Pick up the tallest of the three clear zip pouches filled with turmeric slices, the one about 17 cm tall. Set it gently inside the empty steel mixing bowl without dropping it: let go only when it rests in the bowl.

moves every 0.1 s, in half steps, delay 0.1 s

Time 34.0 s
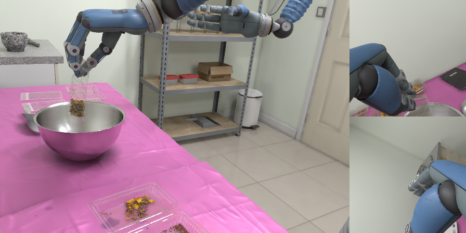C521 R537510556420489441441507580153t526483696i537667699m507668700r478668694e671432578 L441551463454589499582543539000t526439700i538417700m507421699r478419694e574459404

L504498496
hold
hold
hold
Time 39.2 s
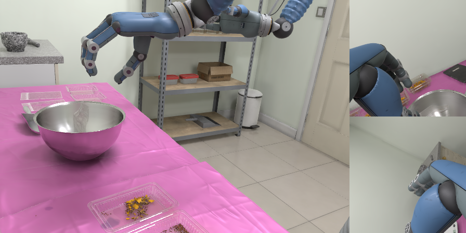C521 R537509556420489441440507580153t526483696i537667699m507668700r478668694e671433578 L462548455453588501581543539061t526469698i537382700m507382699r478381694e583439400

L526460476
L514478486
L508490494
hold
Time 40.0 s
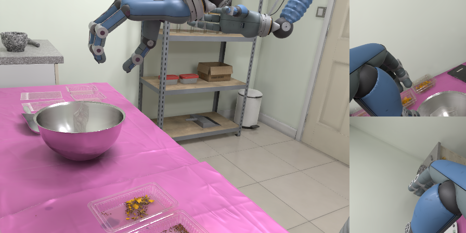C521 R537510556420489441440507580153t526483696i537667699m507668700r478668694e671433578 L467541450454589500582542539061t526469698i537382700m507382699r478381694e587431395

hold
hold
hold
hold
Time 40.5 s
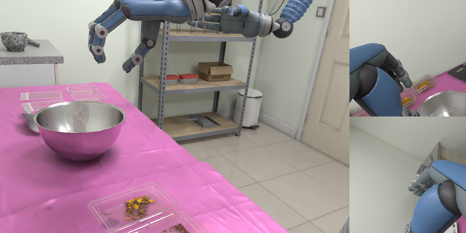C521 R537510556420489441441507580153t526483696i537667699m507668700r478668694e671432578 L467541450454589500582542539061t526469698i537382700m507382699r478381694e587431395

done
